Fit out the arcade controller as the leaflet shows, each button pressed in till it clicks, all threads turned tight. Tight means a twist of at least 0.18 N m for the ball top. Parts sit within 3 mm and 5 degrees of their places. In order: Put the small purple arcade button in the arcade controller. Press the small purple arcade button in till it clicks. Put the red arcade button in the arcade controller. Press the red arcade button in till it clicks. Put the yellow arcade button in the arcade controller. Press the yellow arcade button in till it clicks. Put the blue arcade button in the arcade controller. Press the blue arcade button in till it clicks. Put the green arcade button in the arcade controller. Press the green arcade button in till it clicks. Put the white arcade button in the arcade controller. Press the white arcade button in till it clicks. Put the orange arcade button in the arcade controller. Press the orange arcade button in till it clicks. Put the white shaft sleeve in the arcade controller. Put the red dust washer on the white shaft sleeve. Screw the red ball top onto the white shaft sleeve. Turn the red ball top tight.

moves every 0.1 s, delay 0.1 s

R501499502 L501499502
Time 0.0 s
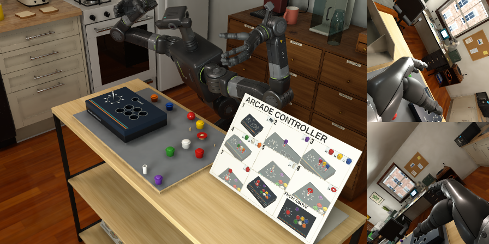C533 R439646712514503401402484486096t515488623i521606624m504606625r487607622l472604602e413703799 L535639585401510501498470595096t515512623i521394624m504394625r487393622l472396602e597704611

R502496502 L502496502
R503489503499500501500e504491503 L504489503499500501500e501492499
R504481503e508484506 L505481504e501485496
R505474504e511478509 L505474504e502478496
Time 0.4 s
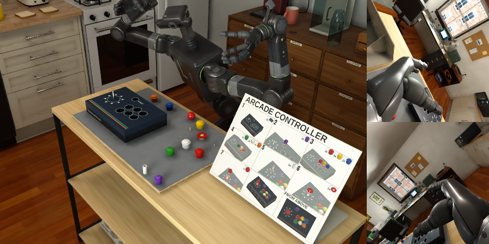C533 R440642712514502401402483486096t515488623i521606624m504606625r487607622l472604602e414699800 L536635586400509501498471596096t515512623i521394624m504394625r487393622l472396602e597701611

R504471503e510476506 L503471503e504472499
R501473502500500500500e510478505 L500472502500500500500e504473499
R499475501e510479506 L499474501e502475497
R499476501e510479507 L499475501e500477496
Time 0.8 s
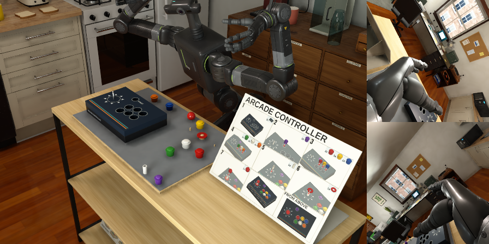C533 R441630713514502401403483486096t515488623i521606624m504606625r487607622l472604602e419689803 L538624587400509501498471596096t515512623i521394624m504394625r487393622l472396602e599690611

R499479501e509482506 L499479500e499479496
R498479501e509482505 L499478501e499479496
R498479501e509481506 L498477501e500478497
R498480501e508482505 L497479501e501479499
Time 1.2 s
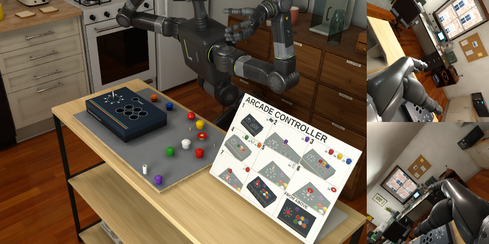C533 R441621713514502401403483486096t515488623i521606624m504606625r487607622l472604602e423682805 L537615586400509501498471596096t515512623i521394624m504394625r487393622l472396602e599681610

R498484500e507484504 L497482500e504481501
R497484500e506485503 L497483500e506481502
R497484500500500499500e506486502 L497483500500500499500e509480504
R496488500e508488505 L497486500e518481511
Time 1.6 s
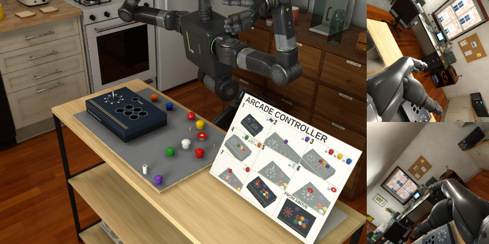C533 R440615712514503401402483486096t515488623i521606624m504606625r487607622l472604602e425675806 L536608586400509501498471596096t515512623i521394624m504394625r487393622l472396602e601673611

R496495500e506494505 L497493500501500499500e518487511
L498498500
hold
R498499500
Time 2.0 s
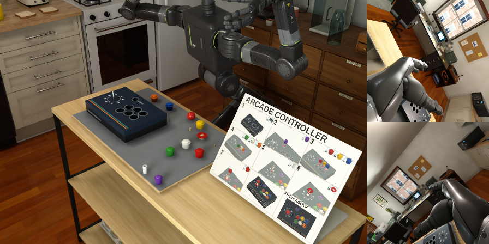C533 R439614712514503401402484486096t515488623i521606624m504606625r487607622l472604602e427674808 L536606586401510501498470595096t515512623i521394624m504394625r487393622l472396602e605669613

hold
hold
hold
Li499500500m500513500r500505501
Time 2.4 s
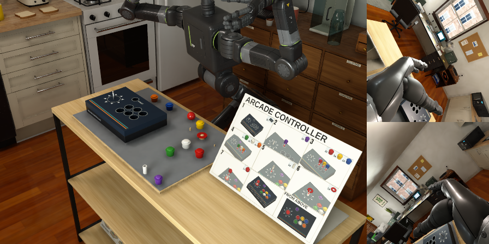C533 R439614712514503401402484486096t515488623i521606624m504606625r487607622l472604602e427674808 L536606586401510501498470595096t515512623i521394624m504394625r487393622l472396602e605669613

L499499501i496500500m500539491r500528499l501515506
Li495500500m501556468r501560478l505546502
Li495500500m502546454r502558452l507563477
Lm502522460r504533448l506546454
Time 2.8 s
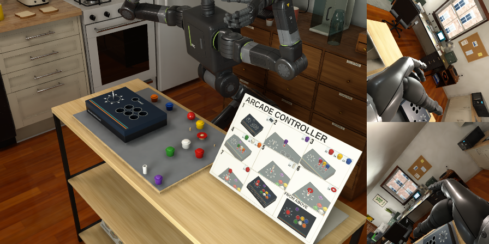C533 R439613712514503401402484486096t515488623i521606624m504606625r487607622l472604602e427674808 L536606585401510501498470595074t515512623i516395624m505451595r488453599l475443603e605669613

Lr502507467l503517460
Li500499500l501500478
Lr500500498
Lr500500499
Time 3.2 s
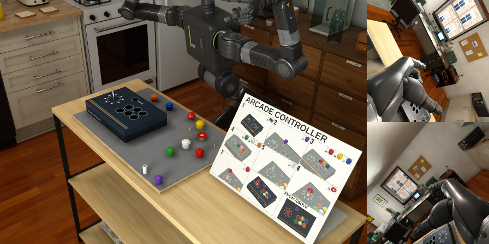C533 R439613712514503401402484486096t515488623i521606624m504606625r487607622l472604602e427674808 L536606586401510501498470595072t515512623i515394624m506456574r490460567l479461561e605669613

L498500500
L490503495499499498500
L473512484498497495500
L451525471497496491500
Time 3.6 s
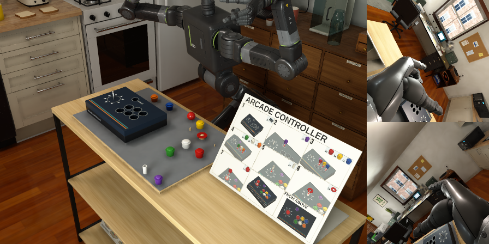C533 R439613712514503401402484486096t515488623i521606624m504606625r487607622l472604602e427674808 L531609582401513499495471596072t515512623i515395624m506456574r490460566l479461560e604669613

L431542462496496487500
R498500500501500499500 L417559461493497483500
L408577466490499480500
R499499501500500500500 L408591478487502478500
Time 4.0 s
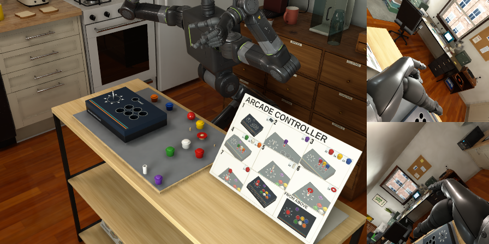C533 R439614712514503401402485486096t515488623i521606624m504606625r487607622l472604602e427674808 L500633566407535493486482597072t515512623i515395624m506456574r490460566l479461560e593670605

L414599493485507479500
L424601508485511481500
L438596519487513483500e473519490
L455580525490513487500
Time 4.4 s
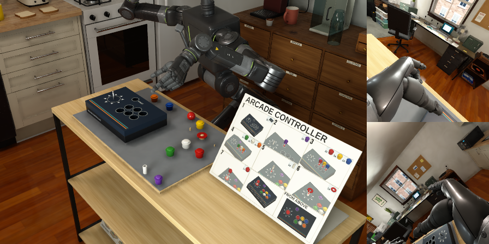C533 R439614712514503401402484486096t515488623i521606624m504606625r487607622l472604602e427674808 L469675567419559496498504600072t515512623i515395624m506456574r490460566l479461560e580678600

L470559524493511491500
L484536517496507495500
L494514509498503498500
L500502503499501499500
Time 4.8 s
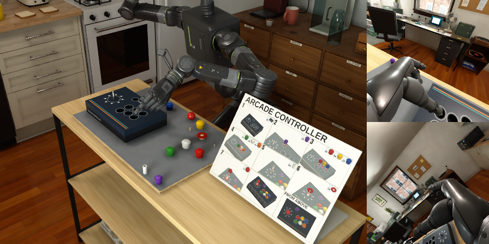C533 R439613712514503401402484486096t515488623i521606624m504606625r487607622l472604602e427674807 L460693574424566500510511599072t515512623i515395624m506456574r490460566l479461560e576682599

hold
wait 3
L500498501
L501497502
L501497502
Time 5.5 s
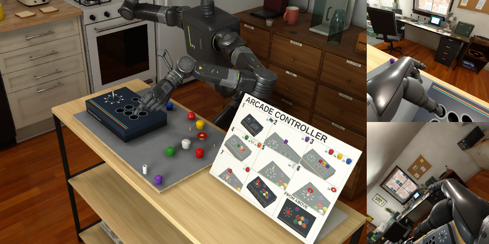C533 R439613712514503401402484486096t515488623i521606624m504606625r487607622l472604602e427674807 L460693574425566500510511599072t515512623i515395624m506456574r490460566l479461560e576682599

L501497501
hold
hold
hold
L504501491500499500500t500495501i500505501
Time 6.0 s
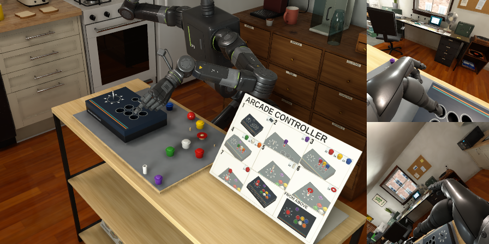C533 R439613712514503401402484486096t515488623i521606624m504606625r487607622l472604602e427674807 L461692574425566500510511599072t515512623i515395624m506456574r490460566l479461560e576682599

L507505480500498500500t500489501i500511501
L511508468501496500500t500489501i500512501
L514510461502493500500t500487500i500509499
L516511456502491499500t500488500i500509499
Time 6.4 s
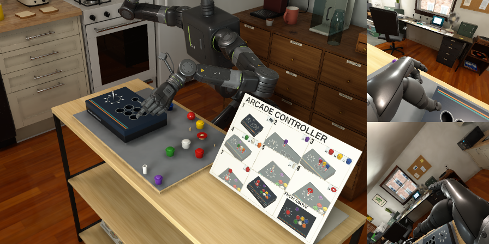C533 R439613712514503401402484486096t515488623i521606624m504606625r487607622l472604602e427674807 L464695564425566498506510599054t515501624i515408626m506456574r490460566l479461560e579681599

L517512454502489499500t500488500i500511500
L517513453503488499500t500496500i500504500
L517512453503488499500t500487499i500512499m500500498r500500498l500500498
L516512454503488499500t500497500i500504500m499500500r499500500l500500499
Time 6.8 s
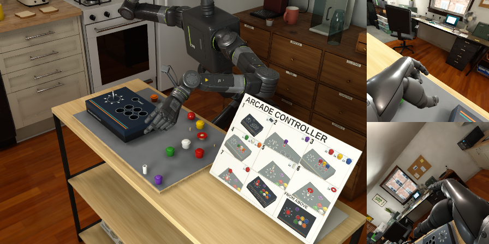C533 R439613712514503401402484486096t515488623i521606624m504606625r487607622l472604602e427674807 L471701544427567490491505599038t515490624i515418625m506456574r490460566l479461560e578682599

L516513453502487499500t500497500m500500501r500500501
L516513453502487499500t500494500i500507500m500501500r500500501
L515513454502489499500t500499500i500499500m501500500e482505497
L514512458502490499500t500501500i500498500e480505497
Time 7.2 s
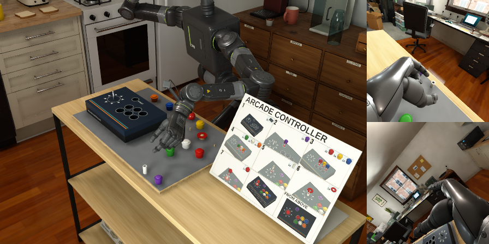C533 R439613712514503401402484486096t515488623i521606624m504606625r487607622l472604602e427674808 L478707524430569480474502597025t515482624i515426625m506457574r490460566l479461559e571686598

L512510463501492499500
R500500502 L509511472501494499500m499500500
L505509479
L502504490500498500500
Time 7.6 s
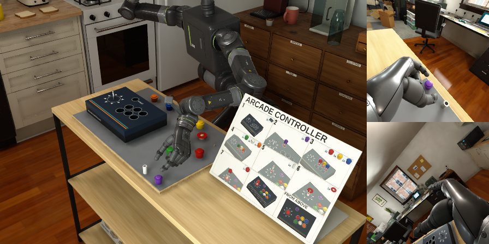C533 R439614712514503401402484486096t515488623i521606624m504606625r487607622l472604602e427674808 L482713510434571475465500594030t515484624i515422625m506457574r490460566l479461559e564688597

L501500497
L501497501
hold
hold
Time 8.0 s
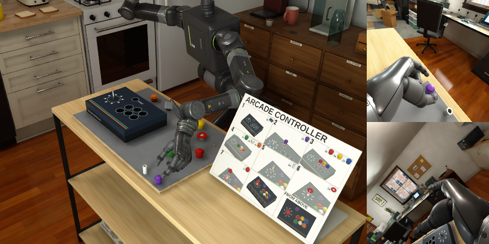C533 R439614712514503401402484486096t515488623i521606624m504606625r487607622l472604602e427674808 L483713508434571475464500593030t515484624i515422625m506457574r490460566l479461559e563688597

hold
L501493506
L501489510499501500500
L501495509
L499504507500501500500
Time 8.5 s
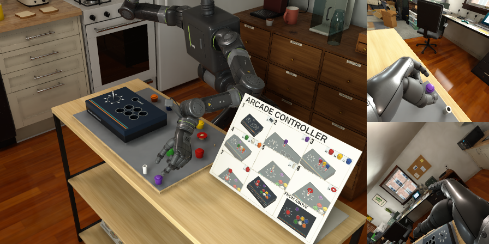C533 R439614712514503401402484486096t515488623i521606624m504606625r487607622l472604602e427674808 L483711510434570474464500593030t515484624i515422625m506457574r490460566l479461559e565688597

L499506503
hold
hold
hold
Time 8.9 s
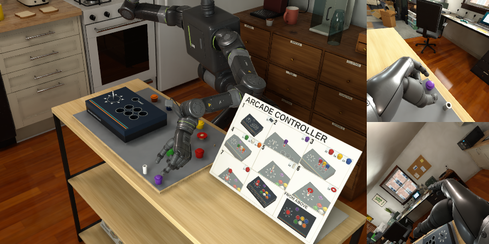C533 R439614712514503401402484486096t515488623i521606624m504606625r487607622l472604602e427674808 L482714510434571475465500594030t515484624i515422625m506457574r490460566l479461559e566688597

hold
hold
L499509495t500495500i500505500
L498519490
L497521490t500495500i500505500
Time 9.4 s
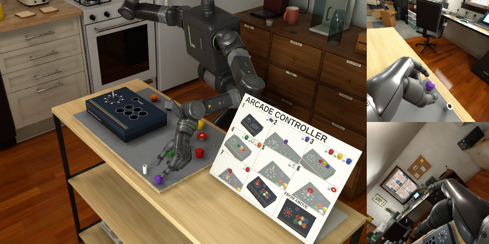C533 R439614712514503401402484486096t515488623i521606624m504606625r487607622l472604602e427674808 L482718508434571475465500594025t515481624i515425625m506457574r490460566l479461559e563690597

L498514493t500496500i500505500
L499506497t500496500i500505500
Lt500496500i500505500
Lt500496500i500505500
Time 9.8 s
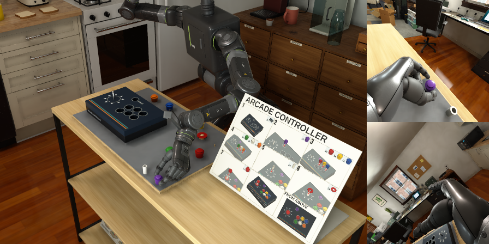C533 R439614712514503401402484486096t515488623i521606624m504606625r487607622l472604602e427674808 L481722506434571475465500594018t515477624i516431625m506457574r490460566l479461559e561691597

Lt500496500i500505500
Lt500496500i500505500
Lt500501500i500503500
Lt500496499i500504499
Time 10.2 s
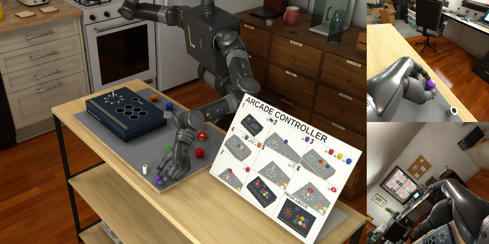C533 R439614712514503401402484486096t515488623i521606624m504606625r487607622l472604602e427674808 L481722506434571475465500594014t515475625i516434626m506457574r490460566l479461559e561691597

L500493505t500491498i500508498m501500497r500500497l500500498
L498484511l501500497
L496478522500502500500t501490498i501509498m500500497r500500497
L492477535500503500500m500500497r500500497l501499498
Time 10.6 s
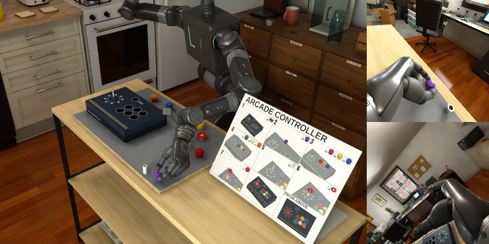C533 R439614712514503401402484486096t515488623i521606624m504606625r487607622l472604602e427674808 L480717510433571476466500594013t515473624i515435626m507457571r490460563l479461557e564690597

L489480546500504500500m500500497r500500497l501500498
L488483551500505500500m500500497r500500497l500500498e519489501
L487486554500505500500e518490502
L487488555500506500500t500491498m500500497r500499497l500500498e515491502
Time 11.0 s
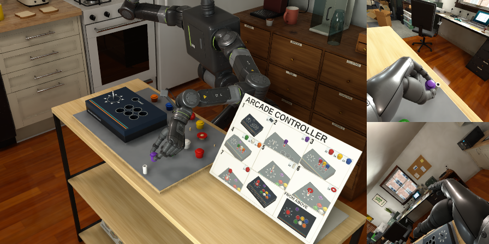C533 R439614712514503401402484486096t515488623i521606624m504606625r487607622l472604602e427674808 L475710530432570479471501596013t515473624i515435626m507457567r490460560l479460554e572686598

L486489556500506500500
L487490555501506500500
L486491556501507500500m500499498r499499498l500499499
L486491556500507500500
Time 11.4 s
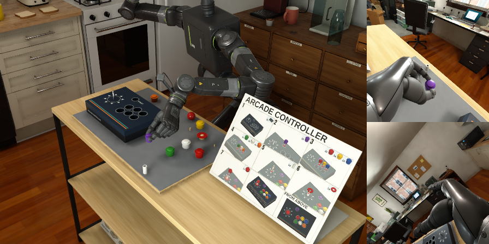C533 R439614712514503401402484486096t515488623i521606624m504606625r487607622l472604602e427674808 L470707552431571485479500598013t515473624i515435626m507456565r490459558l479460553e575684598

L486491556500507500500
L486491555500507500500m500499499r500499499l500499499
L486492555501507500500
L486492556501507500500e485504497
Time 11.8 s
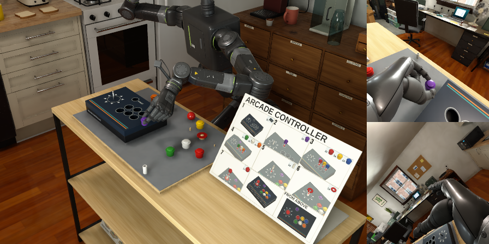C533 R439614712514503401402484486096t515488623i521606624m504606625r487607622l472604602e427674808 L464704575430571491488500599014t515473624i515435626m507455563r490458556l478459551e572686598

L486493555500506500500
L486494555500506500500
L486495555500506500500
L486495555500505500500
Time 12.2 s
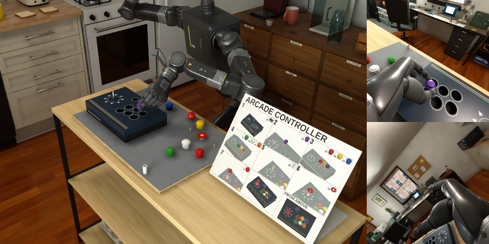C533 R439614712514503401402484486096t515488623i521606624m504606625r487607622l472604602e427674808 L458702597429570497496500600014t515473624i515435626m507455563r490458556l478459551e562690597

L487496553500505500500
L488499549500504500500e463509503
L491503539500503500500
L493506529500502500500
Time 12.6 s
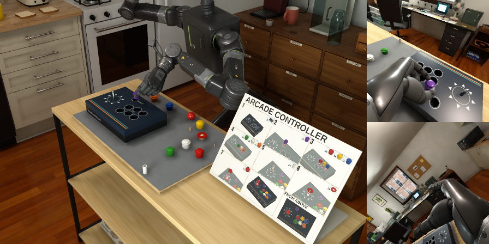C533 R439614712514503401402484486096t515488623i521606624m504606625r487607622l472604602e427674808 L453701617429570501502501600014t515473624i515435626m507455563r490458556l478459551e546694598

L496508518
L499504508501501500500
hold
hold
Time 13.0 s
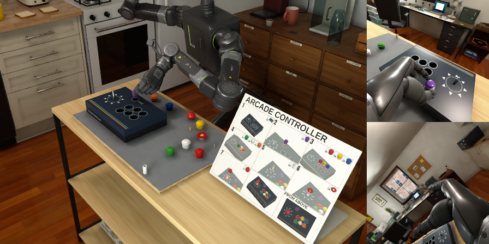C533 R438614712514503401402484486096t515488623i521606624m504606625r487607622l472604602e427674808 L451704622429571502503500600014t515473624i515435626m507455563r490458556l478459551e543696599

L501499500
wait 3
L501500500
hold
hold
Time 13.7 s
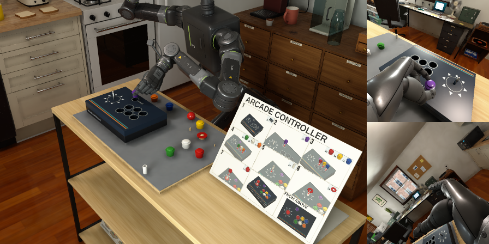C533 R439614712514503401402484486096t515488623i521606624m504606625r487607622l472604602e427674808 L451704622429571502503500600014t515473624i515435626m507455563r490458556l478459551e543697599

hold
L500503501
L499508501
L499512501
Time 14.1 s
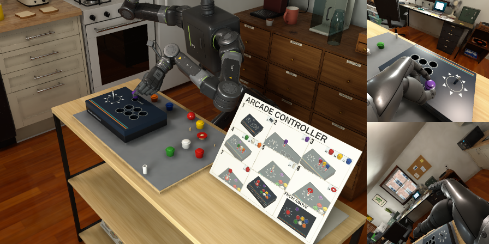C533 R439614712514503401402484486096t515488623i521606624m504606625r487607622l472604602e427674808 L451706622429571502503500600014t515473624i515435626m507455563r490458556l478459551e543697599

L500513500
L501509500
hold
hold
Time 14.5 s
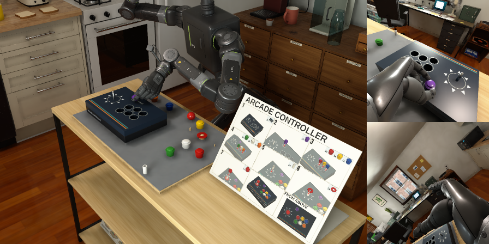C533 R439614712514503401402484486096t515488623i521606624m504606625r487607622l472604602e427674808 L451710622429571502503500600014t515473624i515435626m507455563r490458556l478459551e544699600

hold
Lt501495499i501504499
L501497500t500501500i500501500
Li500499500
L501496501t500502500i500498500
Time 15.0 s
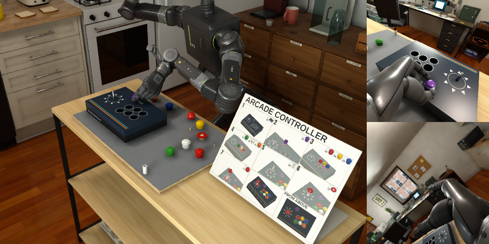C533 R439614712514503401402484486096t515488623i521606624m504606625r487607622l472604602e427674808 L451709622429571502503500600016t515475624i515434626m507455563r490458556l478459551e544699600

L501495501t500502500i500498500
L501492502t500503500i500497500
L502489506506500499500t500508500i500491500m500501504r500500503l500501501
L502487512512500499500t500511500i500487500m500500506r500501504l501502505
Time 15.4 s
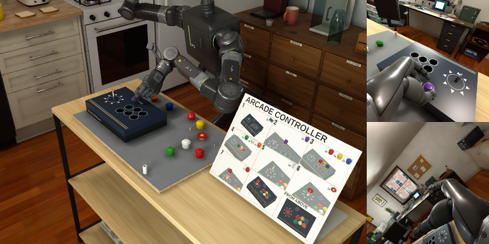C533 R439614712514503401402484486096t515488623i521606624m504606625r487607622l472604602e427674808 L451707623430571505503497600021t515479624i515430626m507455564r490458557l478459551e543698599

L502490516516500500500t500508500m500500506r500503505l500501504e493496500
L503496518516500500500m500500506r500501505l500501503
L503504512511500499500m500501505r500500504l500500502
L502510506r500499503
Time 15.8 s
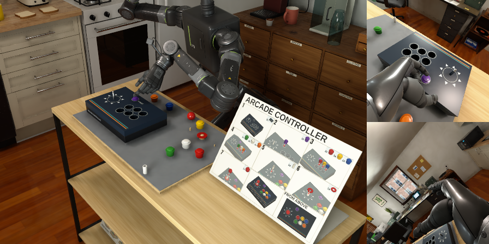C533 R438614712514503401402484486096t515488623i521606624m504606625r487607622l472604602e427674808 L452705629430569518503477597034t515486624i515419626m507456572r490460563l478461556e541698600

L501513501r500500502l501500502
L500515501i499500500m500500501r500500502
L499514502501501499500l500500502
Li497497500l500500502
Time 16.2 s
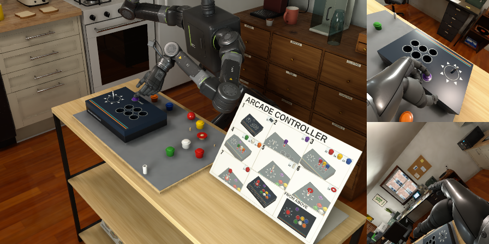C533 R439613712514503401402484486096t515488623i521606624m504606625r487607622l472604602e427674808 L452707629428568517503478598033t515487624i518422626m507456574r490459565l479461558e543699600

hold
Li496496500
hold
L498508502i495495500
L498502502i494495500
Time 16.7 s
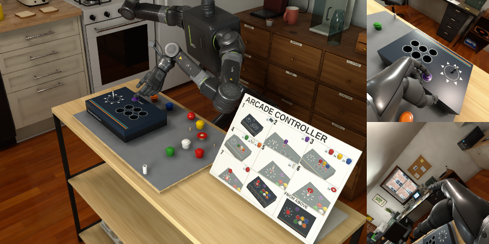C533 R439614712514503401402484486096t515488623i521606624m504606625r487607622l472604602e427674808 L452707629428568517503479598033t515487624i518421625m507456574r490459566l478461560e543699600

L502497497
L509496489502500498500i494496500
L519496478501498499500i495496500
L527497468499497500500i497497500
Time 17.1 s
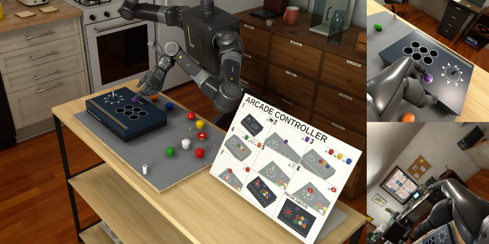C533 R438614712514503401402484486096t515488623i521606624m504606625r487607622l472604602e427674808 L455706625430569518502477597035t515487624i513417626m507456574r490459566l478461560e548697599

L532498463498496500500i501502500e554479495
L534500460497495499500i502503500e559473498
L535501459496494499500
L535501459496494499500
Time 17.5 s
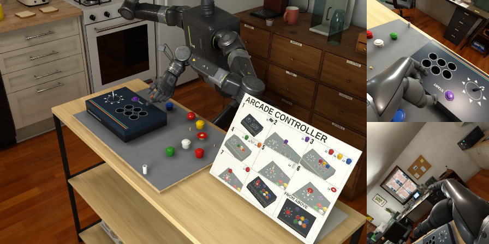C533 R439613712514503401402484486096t515488623i521606624m504606625r487607622l472604602e427674808 L469706608429570510495481598034t515487624i514419626m507456574r490459566l478461560e571687598

L534502459496494500500i501501500
L534501459496494500500
L535502459495493499500
L534502459495493499500
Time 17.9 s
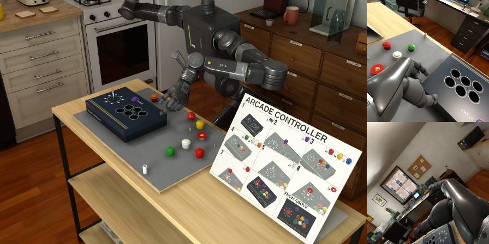C533 R439613712514503401402484486096t515488623i521606624m504606625r487607622l472604602e427674808 L483707591429571500486487598034t515487624i515420626m507456574r490459566l478461560e591671604

L533503459496493499500
L534503459496493499500e524474519
L534503459496493499500
L534502459496493500500
